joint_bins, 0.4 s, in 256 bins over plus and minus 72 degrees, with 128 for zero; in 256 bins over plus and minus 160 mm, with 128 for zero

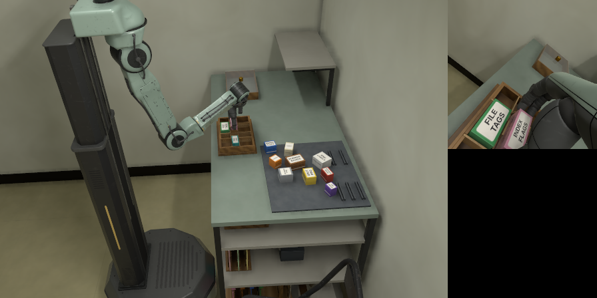R joints -28 9 104 33 -94 -55, 438 324 82, -1 0 -100, -2 100 0, 69, tips 20 11 149, 31 99 150, 8 98 150, -14 51 68. Torso joints 716. Base. Camera 359 -1313 1178, 1 79 -61, 100 -5 -5

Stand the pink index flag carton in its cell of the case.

128 128 127 128 129 127 119 128 128 128 128 128 128 128 128 128 128 128 128 128 128 128 128
